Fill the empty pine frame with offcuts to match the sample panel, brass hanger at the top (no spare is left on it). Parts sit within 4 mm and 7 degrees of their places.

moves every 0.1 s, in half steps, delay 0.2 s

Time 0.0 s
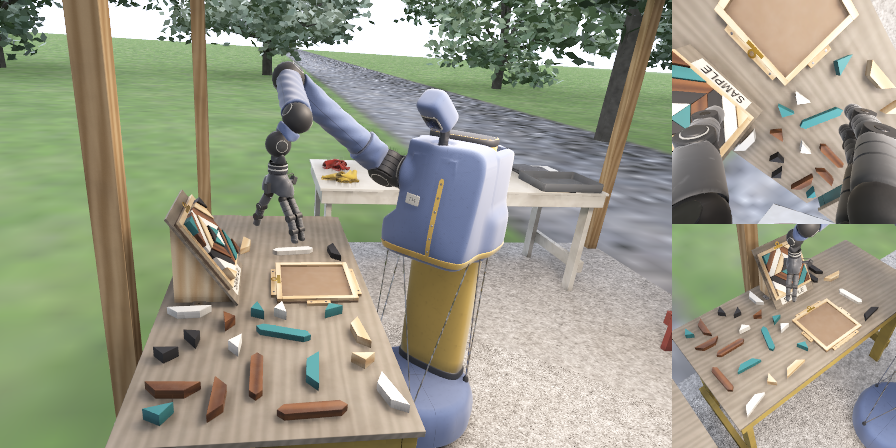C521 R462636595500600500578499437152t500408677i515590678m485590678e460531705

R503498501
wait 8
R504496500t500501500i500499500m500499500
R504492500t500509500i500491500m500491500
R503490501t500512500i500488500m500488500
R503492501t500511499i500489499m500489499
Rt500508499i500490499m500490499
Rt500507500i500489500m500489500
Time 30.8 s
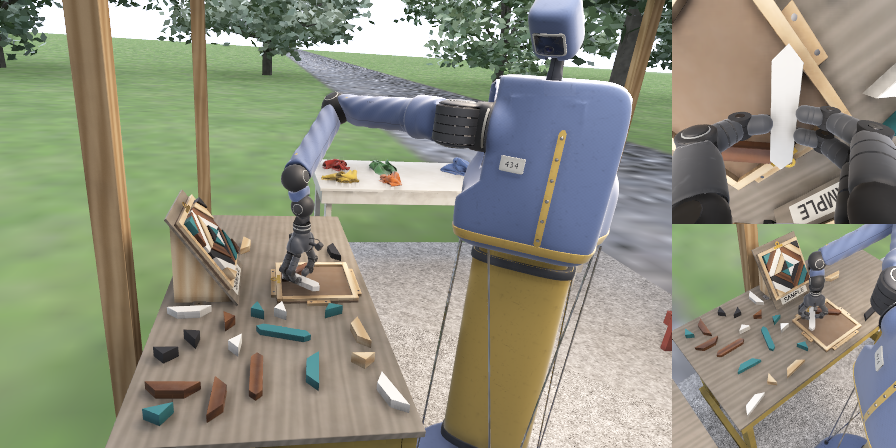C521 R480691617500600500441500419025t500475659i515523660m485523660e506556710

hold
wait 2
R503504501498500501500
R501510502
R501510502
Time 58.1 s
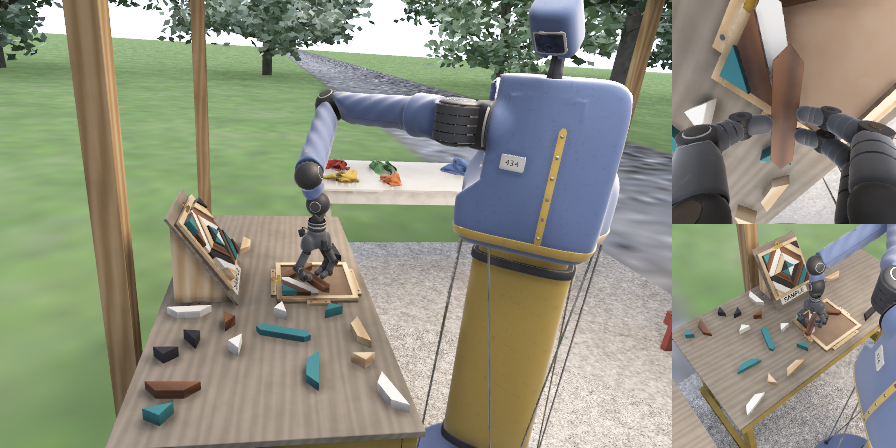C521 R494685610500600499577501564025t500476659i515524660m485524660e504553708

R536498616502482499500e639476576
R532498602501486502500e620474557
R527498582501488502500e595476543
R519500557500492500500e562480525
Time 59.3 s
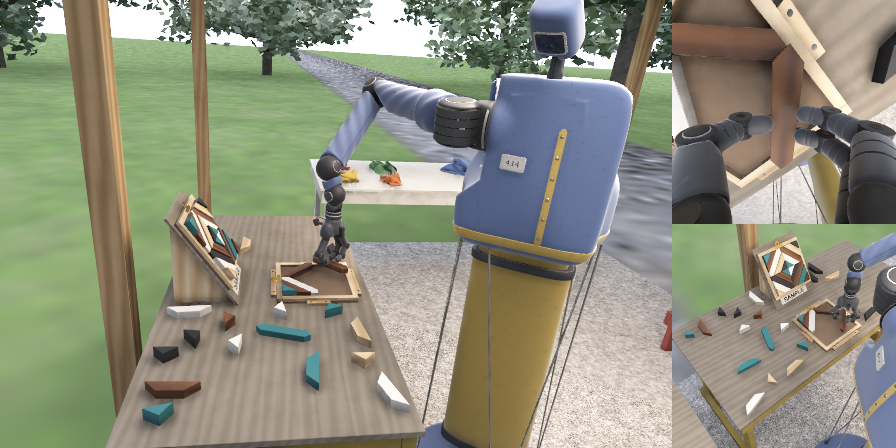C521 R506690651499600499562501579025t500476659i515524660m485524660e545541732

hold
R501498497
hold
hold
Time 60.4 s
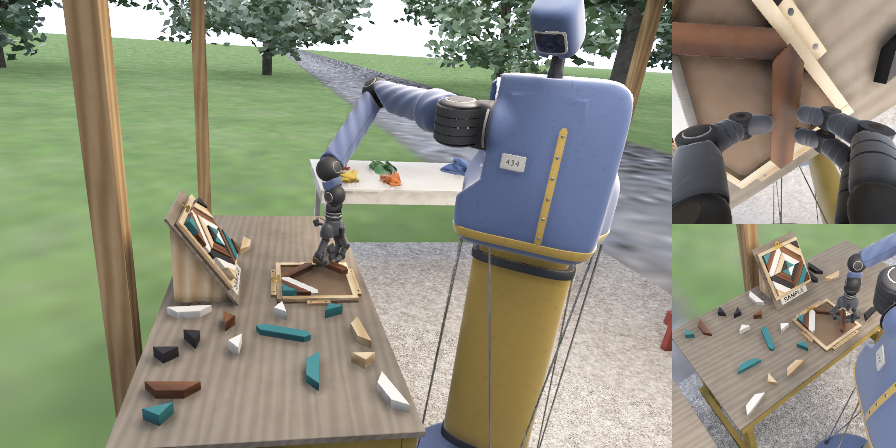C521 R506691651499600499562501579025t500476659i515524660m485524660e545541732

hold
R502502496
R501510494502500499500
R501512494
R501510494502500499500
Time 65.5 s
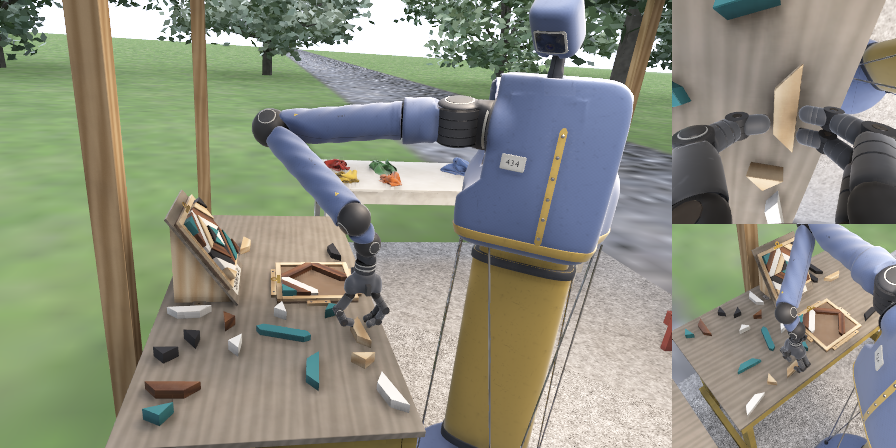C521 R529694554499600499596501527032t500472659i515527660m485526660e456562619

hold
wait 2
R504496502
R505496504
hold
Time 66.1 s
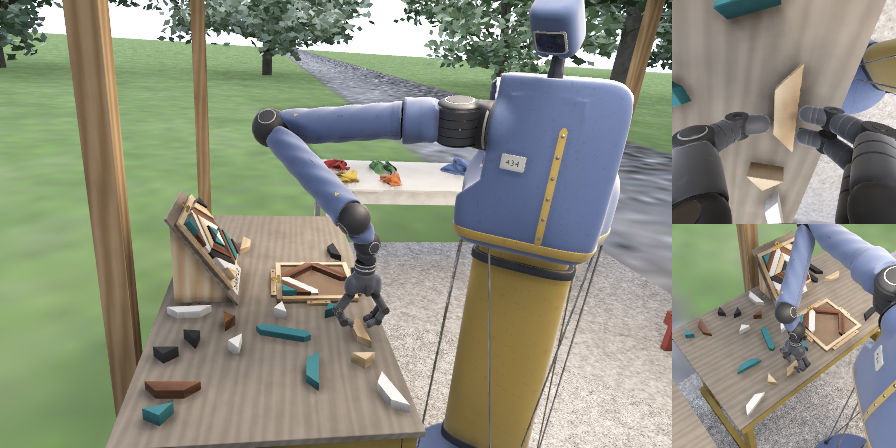C521 R529694554499600499596501527032t500472659i515527660m485526660e456562619

hold
hold
R506512501501502497500
R506524501
R504522502
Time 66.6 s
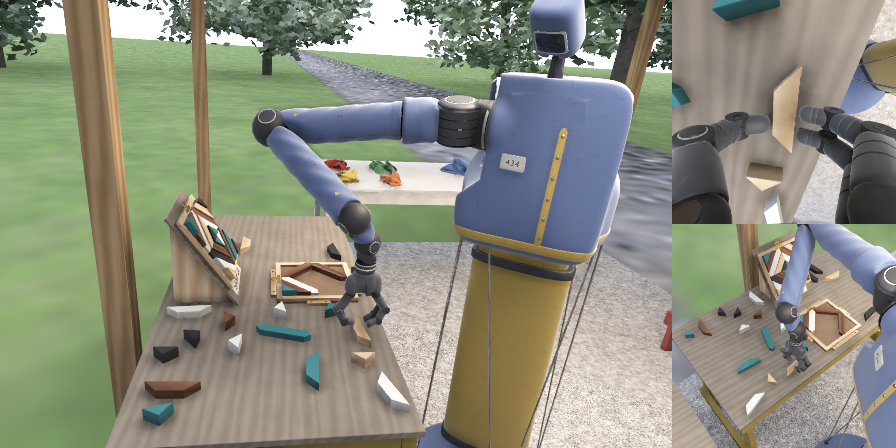C521 R530694555499600499596501527032t500472659i515527660m485526660e456562619

R503512501t500506500i500496500m500496500
R503506501500500500500t500507500i500495500m500495500
Ri500495500m500495500
Rt500500499i500499500m500499500
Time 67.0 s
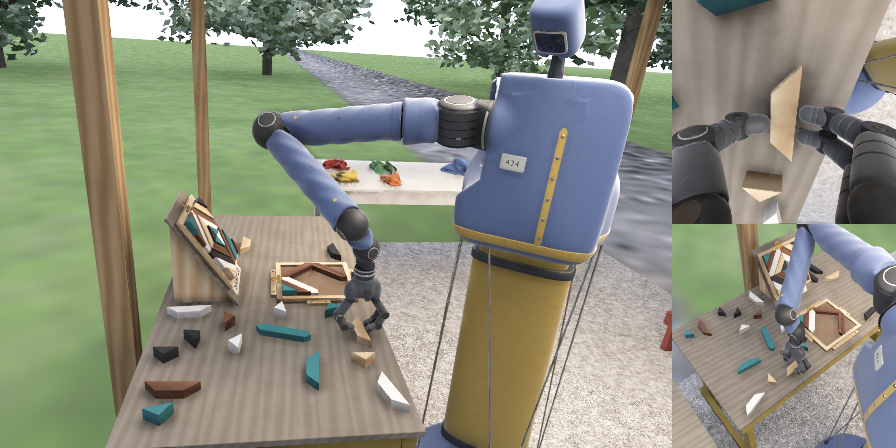C521 R530699555500600500597500526031t500473659i515526660m485526660e456564619

Rt500502498i500498499m500498499
R504494502i500498498
R502484503i500497499m500497499
R500466507500502500500t500503498
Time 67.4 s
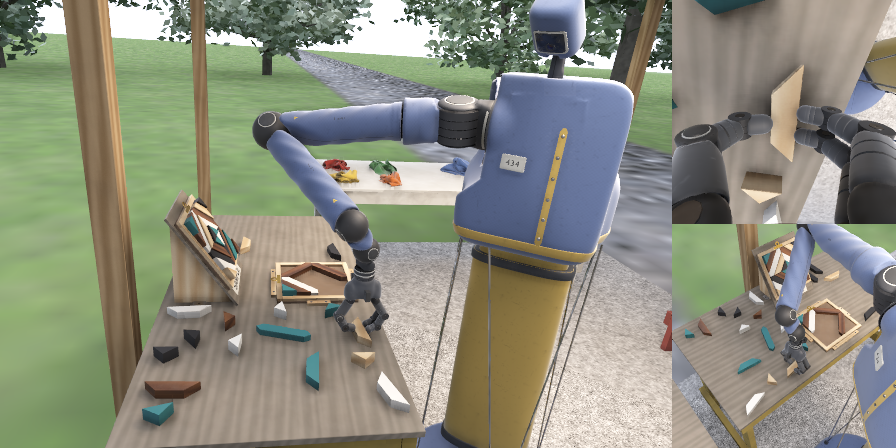C521 R530699555501600500596500526026t500475659i515524660m485524660e456564619

R494450513500504500500t500504498
R485446528500508500500i500497499m500497499
R476452545500512500500t500505498i500496498m500496498
R463470563501516502500
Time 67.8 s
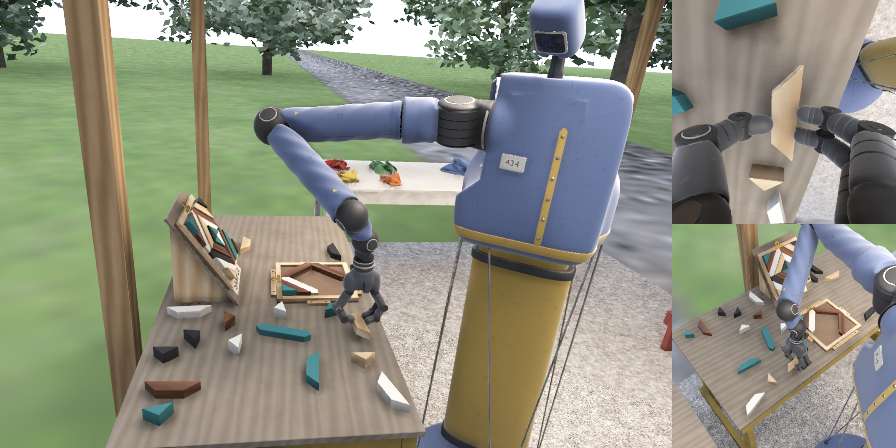C521 R529693556501600500597499525026t500475659i515524660m485524660e457561624

R455488575501520502500
R450496583500522500500t500506497i500495498m500495498
R449496585500524500500
R449496588501524502500t500507497i500494498m500494498e574474647
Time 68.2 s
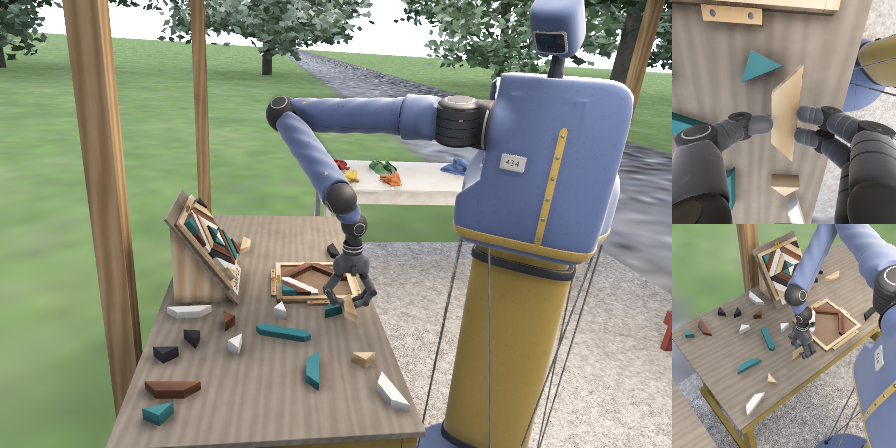C521 R520687571501600500599500511026t500475659i515523660m485524660e463556648

R447496589501524502500
R444498591500526500500t500508496i500493497m500493497
R440498601500528500500e602472627
R435498608499528503500t500509496m500492497e607476624
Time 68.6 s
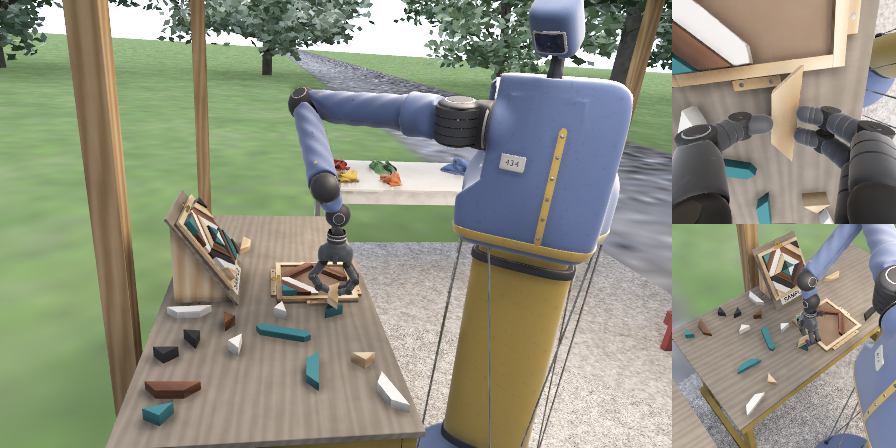C521 R508686590501600500600499494025t500475659i515523660m485523660e478550679

R434498611499530503500e604478607
R430498616501532502500e602480592
R428496612501532502500e590480574
R429498614501530502500e583482562
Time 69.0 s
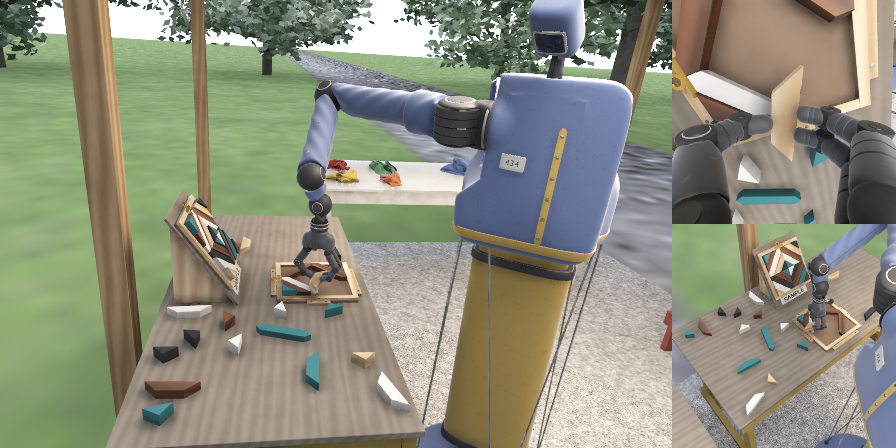C521 R495687611500600499597499475025t500475659i515523660m485523660e500545704

R434498606501528502500e570486549
R437496600501528502500e554492535
R445496583501524502500e542496526
R458498566501518502500
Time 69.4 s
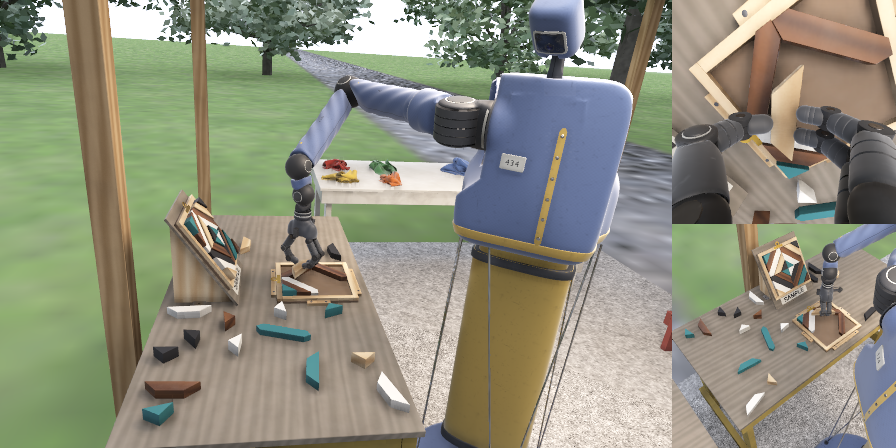C521 R478687638500600499587499451025t500475659i515523660m485523660e518540718

R470498547501512502500
R480498529501508502500
R490504514501506502500
R498512504
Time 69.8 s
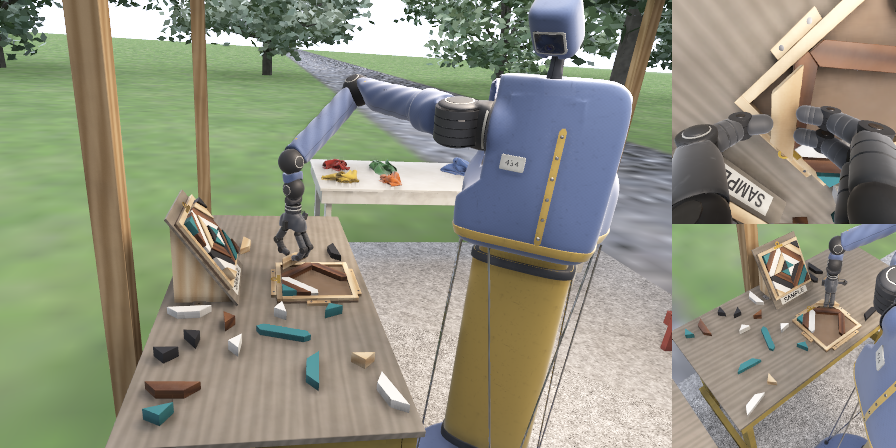C521 R469686651500600499581499441025t500475659i515523660m485523660e525539722

R502514499
R502510499
R501504497
hold
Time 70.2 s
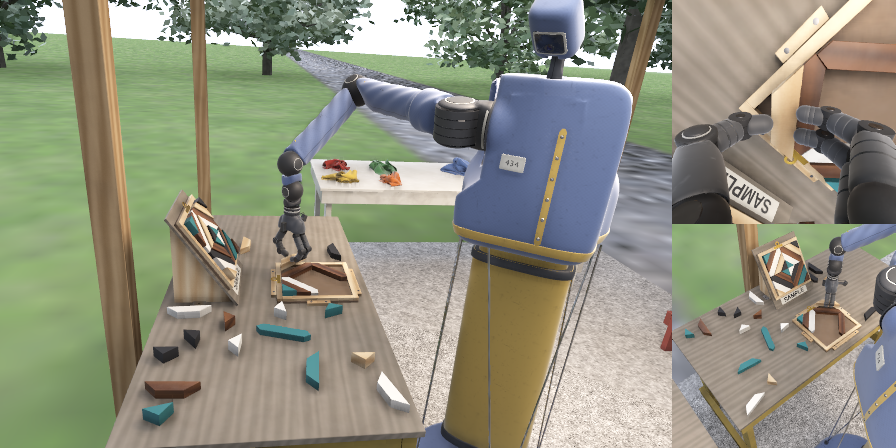C521 R469689653500600499579500439025t500475659i515523660m485523660e525539722

hold
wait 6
R500498496
Re493508497
hold
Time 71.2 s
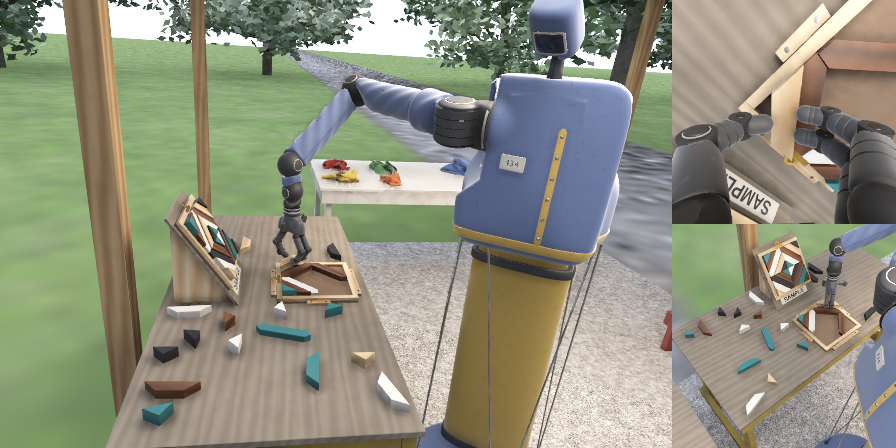C521 R468690653499600499579500439025t500475659i515523660m485523660e524539722

hold
hold
R501500497
R501504497
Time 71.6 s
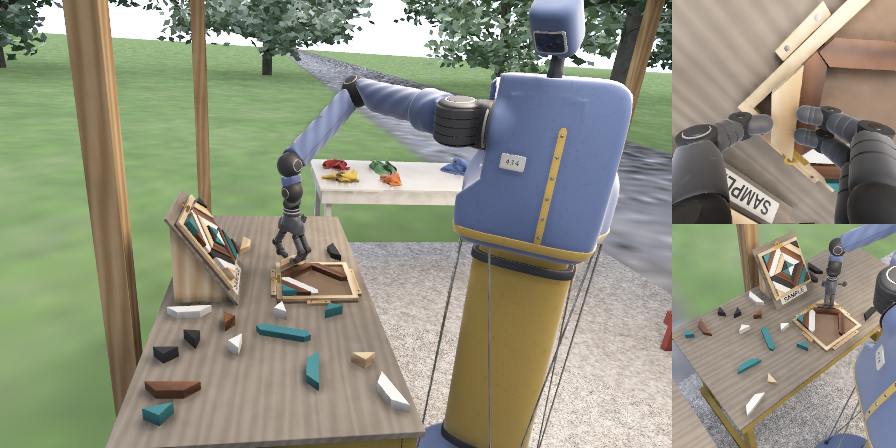C521 R468690652499600499579500439025t500475659i515523660m485523660e524540722

R501508497499500498500
R501508497
R503508498500498500500
R507508496
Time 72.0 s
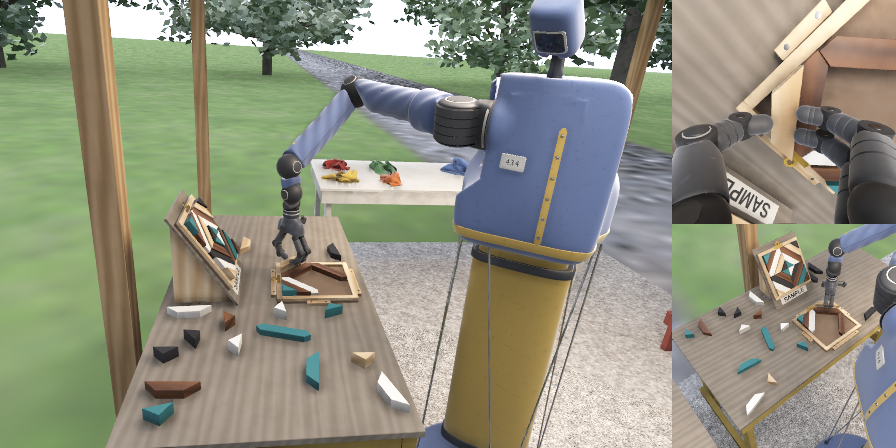C521 R468691652500600499579500439025t500475659i515523660m485523660e523540721

R507508496
R503508498e492514495
R501508497
R501508497
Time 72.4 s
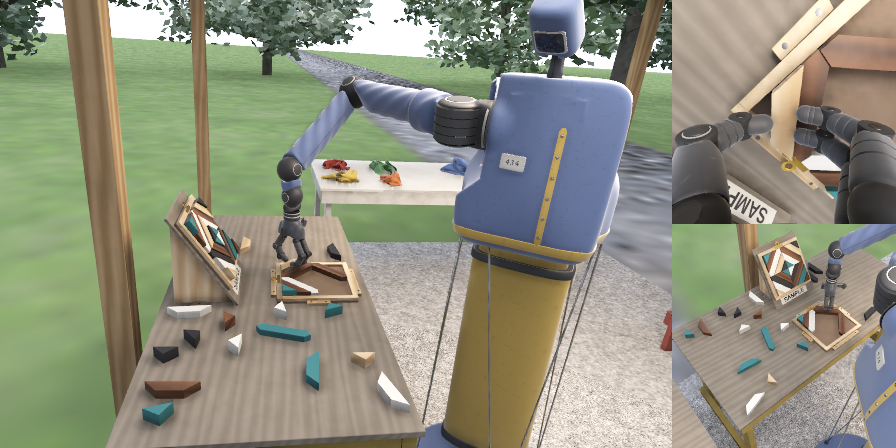C521 R469694652500600499580499440025t500475659i515523660m485523660e522541721

R502506499
R502504499
hold
hold
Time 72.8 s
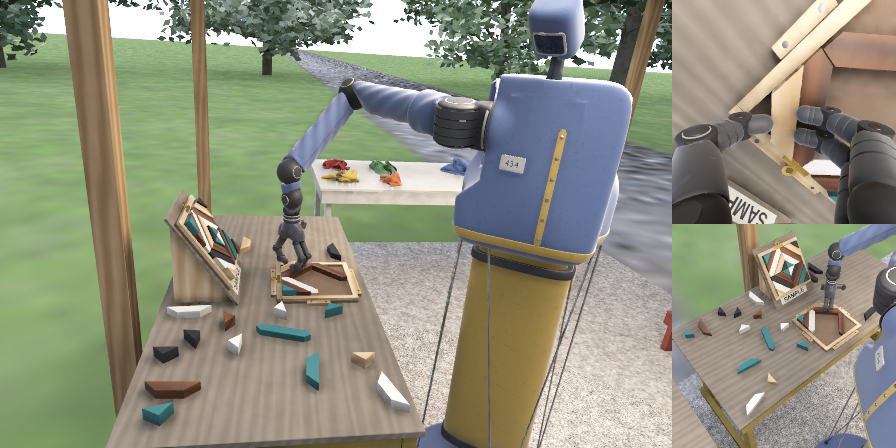C521 R469696652500600499580499440025t500475659i515523660m485523660e522542720

Rt500507496i500495498m500494497
R502494499t500502499i500498499m500498499
R502490499t500499500i500501500m500501500
R500488500t500498500i500502500m500502500
R495484503500498500500t500496500i500504500m500504500
R487480510500494500500i500503500m500503500
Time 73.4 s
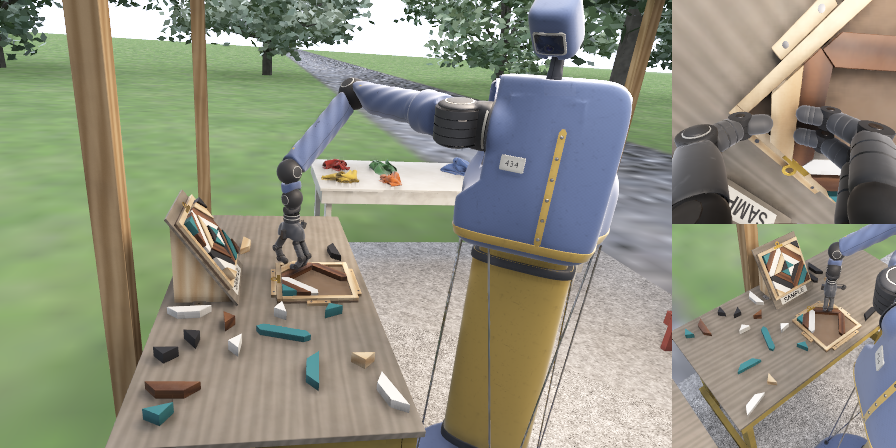C521 R469696652500600499580499440026t500475659i515523660m485523660e522542721

R475486525502490499500e501498502
R461492540502484499500
R444496558500476500500
R429498575501470502500e484492489
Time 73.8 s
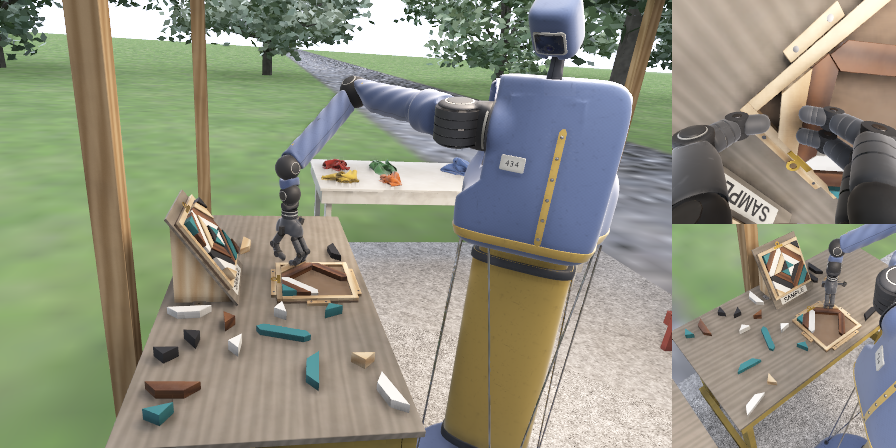C521 R466693655500600499582499443032t500472659i515527660m485527660e523541721

R414498589501464502500t500500499e481494488
R404498599501460502500e469492479
R401496603501460502500e456490471
R403496598501460502500e451494467
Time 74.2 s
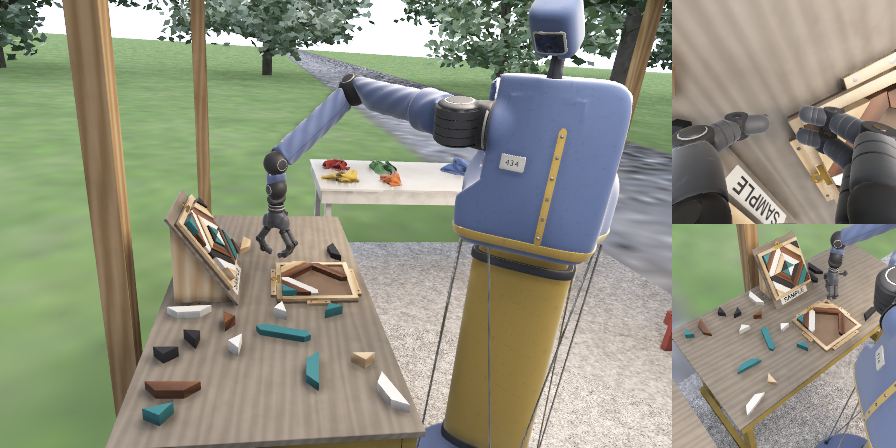C521 R451693670501600499593499463033t500472659i515527660m485527660e521538720

R408496594501462502500e446502463
R421498582502466503500
R437496565502474503500
R456496546502480503500
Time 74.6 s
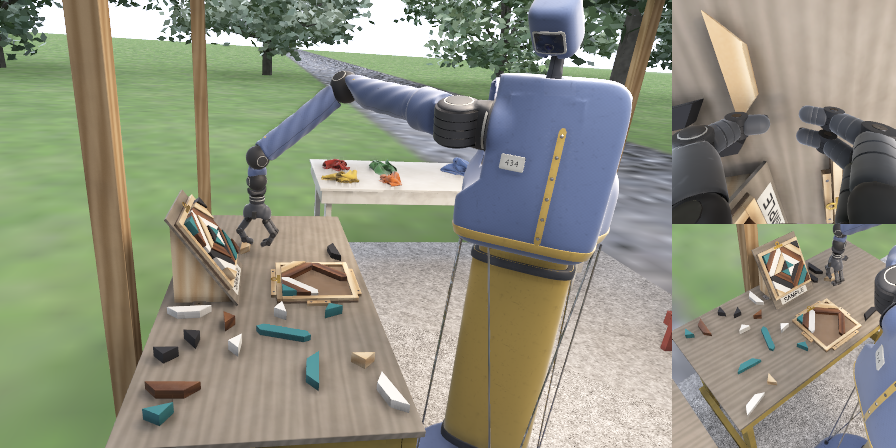C521 R430693692501600499600499492033t500472658i515527660m485527660e512536714

R471498530501488502500
R484502517501494502500
R494502506
R500502500501498502500
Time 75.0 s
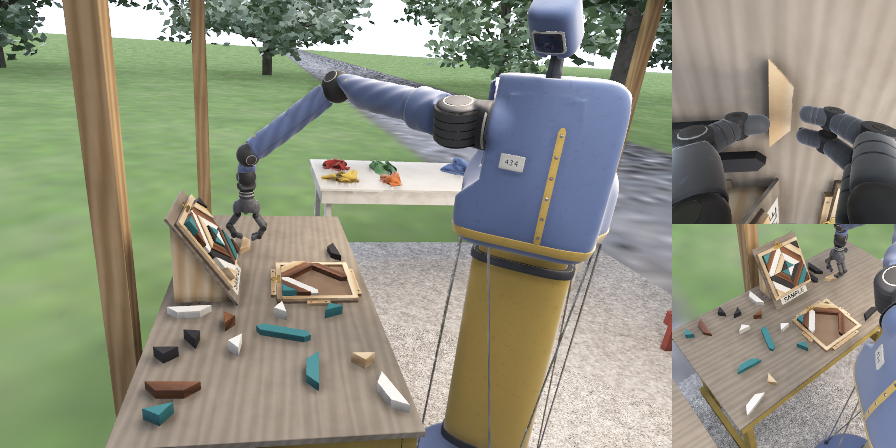C521 R419693704501600499600499507033t500472658i515527660m485527660e505535708

hold
hold
hold
hold
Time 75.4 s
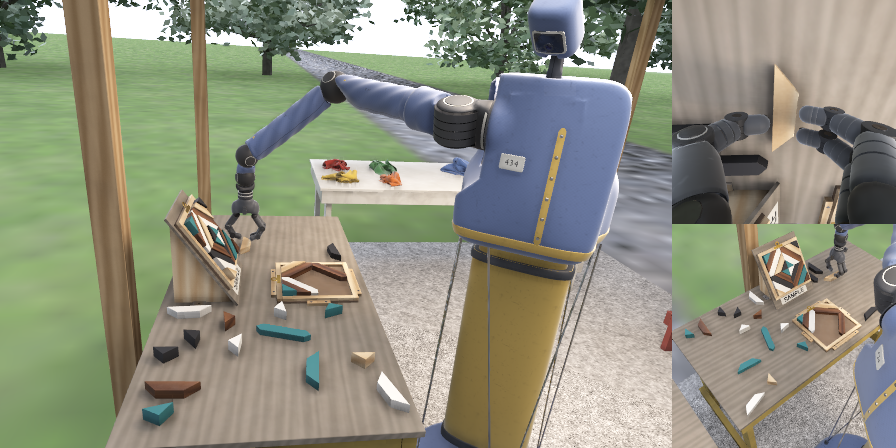C521 R418694705500600499600500509033t500472658i515527660m485527660e504536708

hold
R503506498e488518491
R503514498e488524491
R502518496
R502516496
R502512496
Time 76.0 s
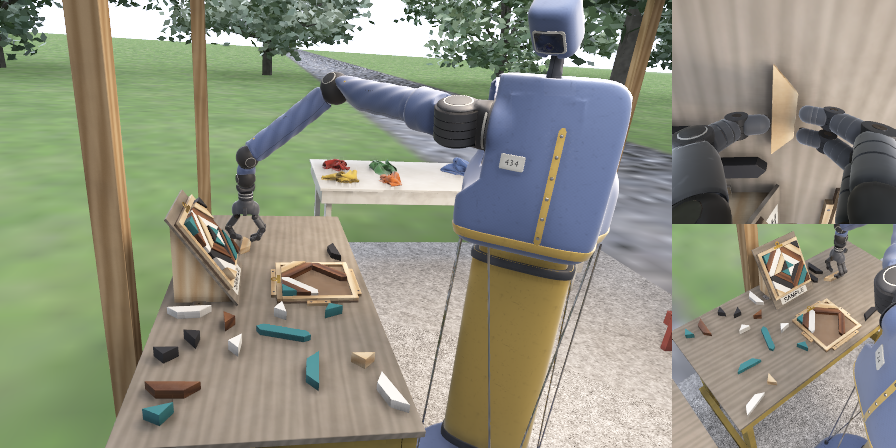C521 R418695705500600499600500509033t500472658i515527660m485527660e504537708

R503506498t500504501i500496500m500495500
R502502499t500505501i500495500
R502500499i500495500m500495500
Rt500499500i500499500m500499500
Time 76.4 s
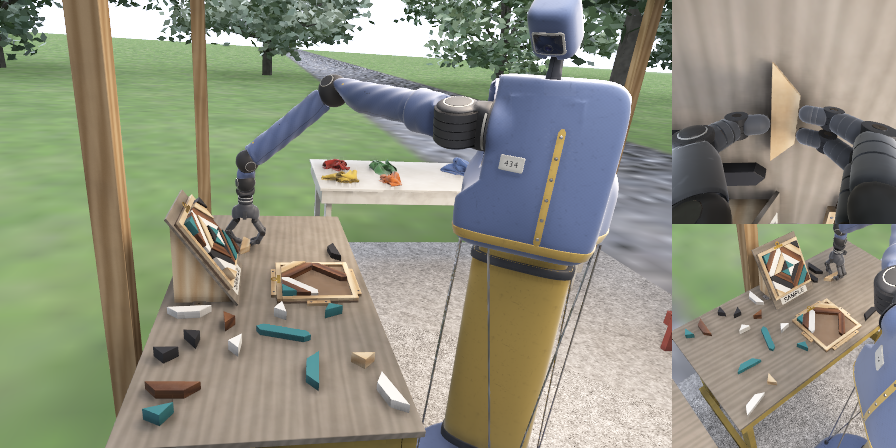C521 R418699704500600499600500509031t500472658i515526660m485526660e503539707

Rt500501498i500497498m500497498
R503494498t500502498
R502484496i500497499m500497499
R507466493t500503499i500498500
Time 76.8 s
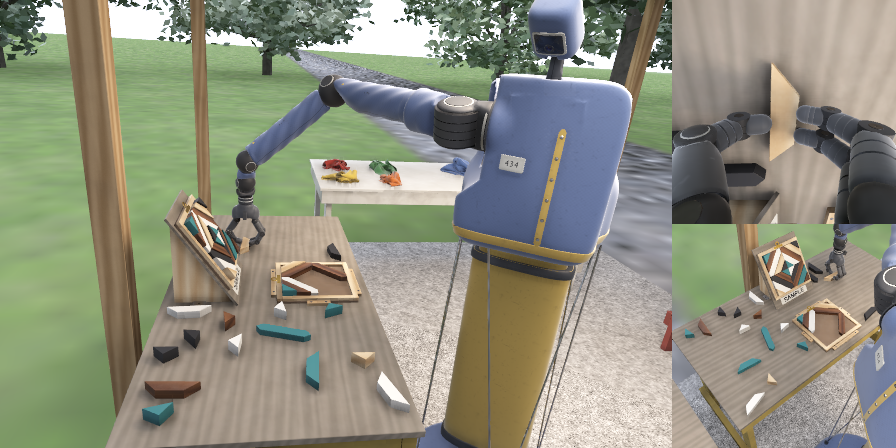C521 R418699704500600499600500509026t500474658i515523660m485523660e503539707

R514448484500496500500t500504499
R527444472500492500500t500505498i500497499m500496499e517478513
R539454457500488500500t500505498i500496499e521480515
R554472439500482500500t500506497m500495498e515480509
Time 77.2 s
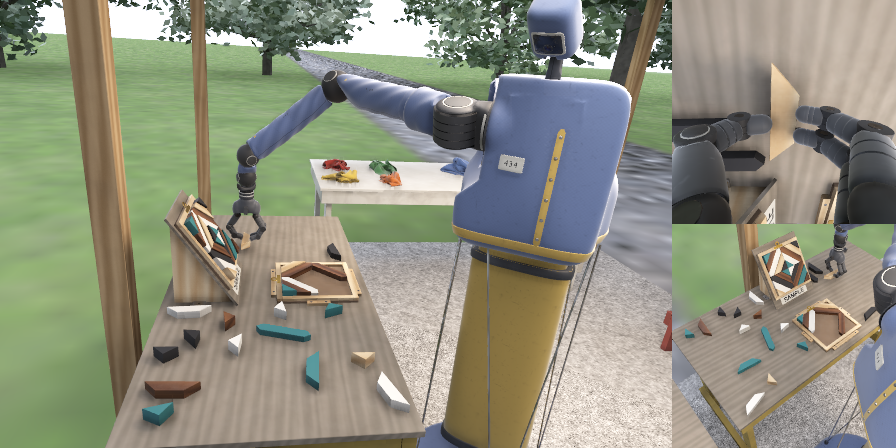C521 R419693703500600500599500510026t500474659i515523660m485523660e506535709

R567488421499476498500i500495498m500494498e510486505
R576496406499472498500t500507497e510488505
R584498396500470500500e507490503
R591498392500468500500t500508496i500494497m500493497e503490501
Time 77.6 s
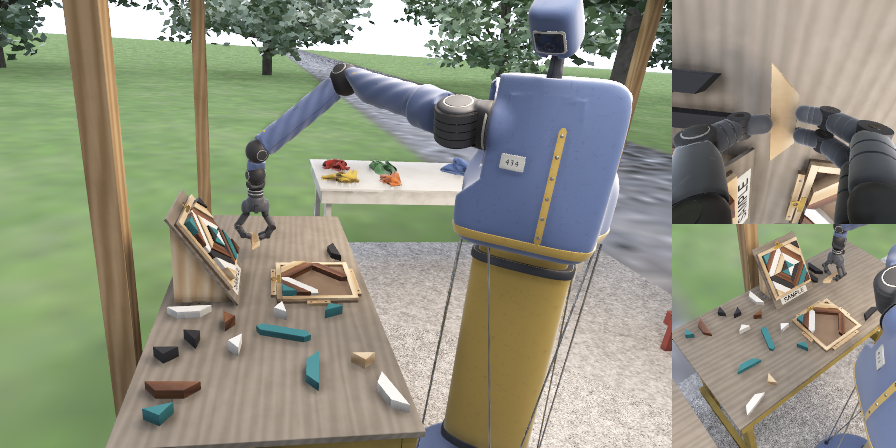C521 R432687688499600500597501526025t500475659i515523660m485522661e513529713

R594498390499468498500e495496496
R596498389499468498500t500509496i500493497m500492497e491496494
R595498387499466498500e484502489
R593496391499466498500e480506487
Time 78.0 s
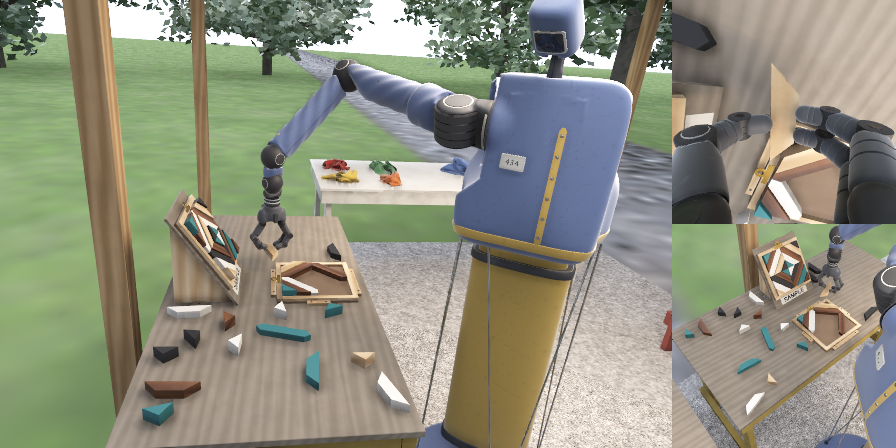C521 R451687665499600500588501548025t500475659i515523660m485522661e515525715

R591498392499468498500e472510482
R585498398499470498500e465512477
R579498407499472498500e460514473
R566498424499478498500e466516476
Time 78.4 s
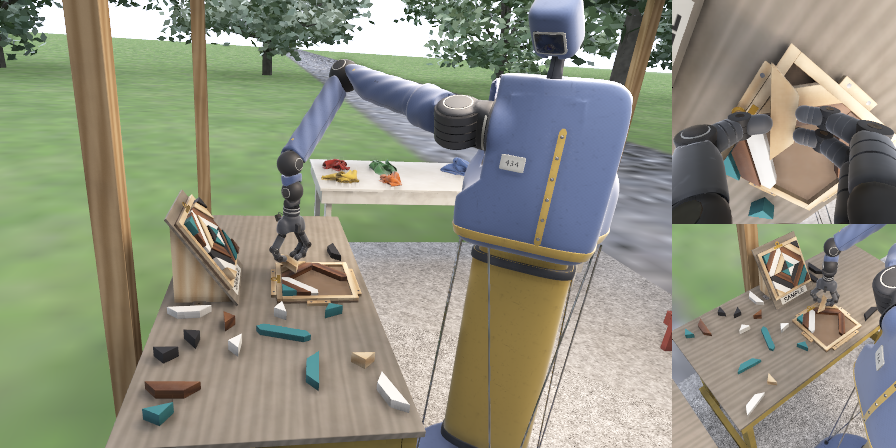C521 R471687642499600500573501568025t500475659i515522660m485522661e512526712

R552498440499482498500
R538498458499488498500
R524498474499492498500
R512506485
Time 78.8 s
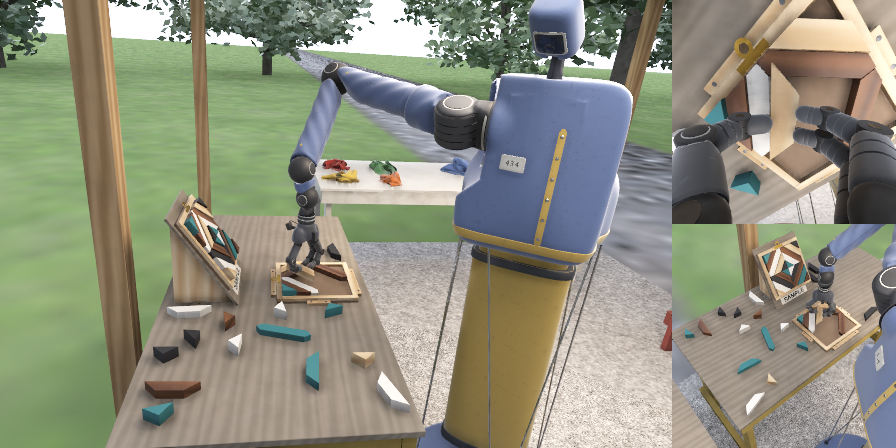C521 R483687627499600500562501579025t500475659i515522660m485522661e505529707

R506512494
R502512499
R503508501
R503504501
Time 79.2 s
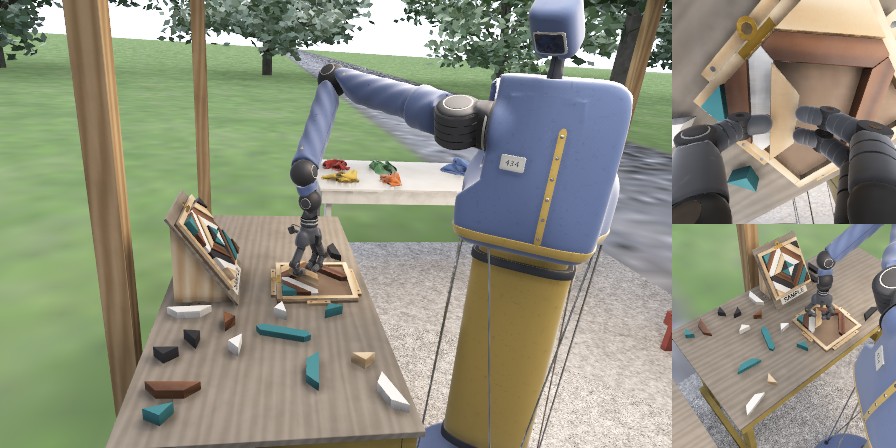C521 R486689624500600499560501580025t500475659i515522660m485522661e502530704

hold
hold
R502496499
hold
hold
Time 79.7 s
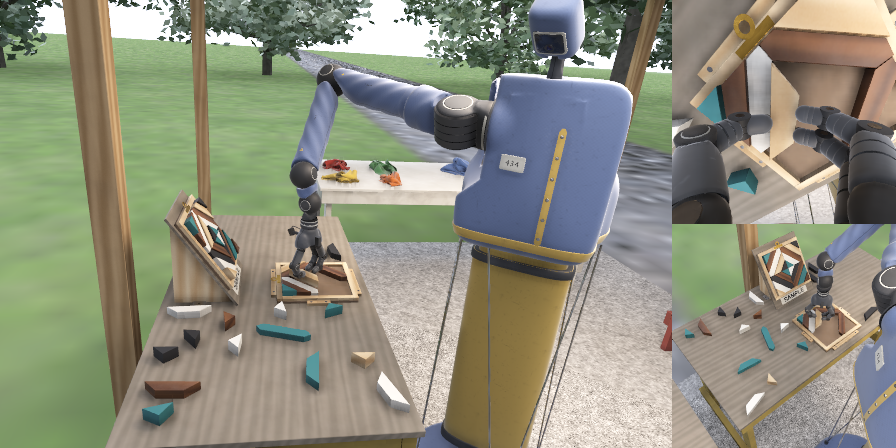C521 R486690624500600499560501580025t500475659i515522660m485522661e501530704

hold
R502500499502500499500
R502500499503498498500
R503502498504498500500
R503502498
R503504501502500499500
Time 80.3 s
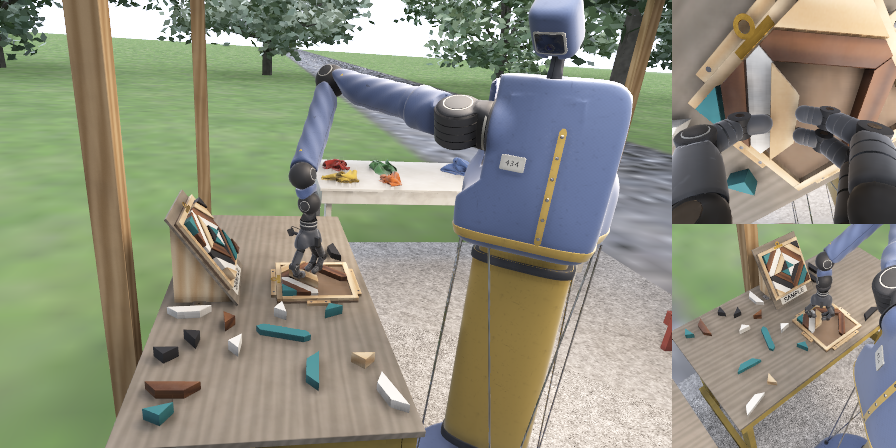C521 R486690624501600501559499581025t500475659i515522660m485522661e500530703

R503506501
R502510499
R499514498
R498514497
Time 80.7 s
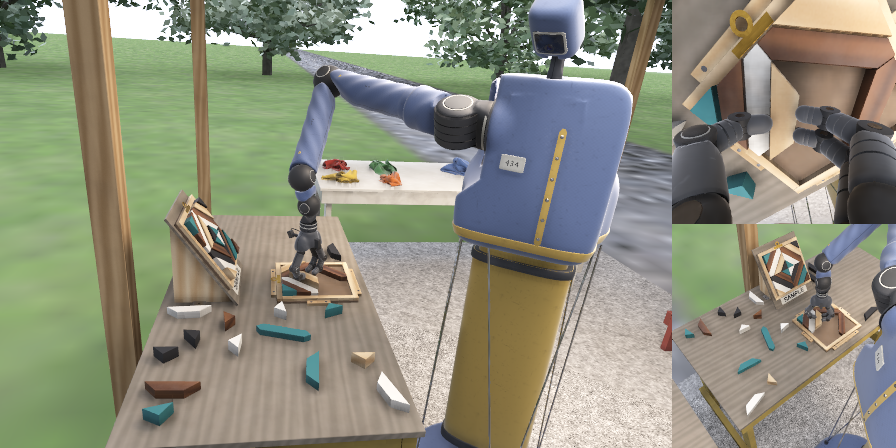C521 R486692624501600502559498581025t500475659i515522660m485522661e498531701

R495514496e491516494
R498510497e492510495
Re495506496
hold
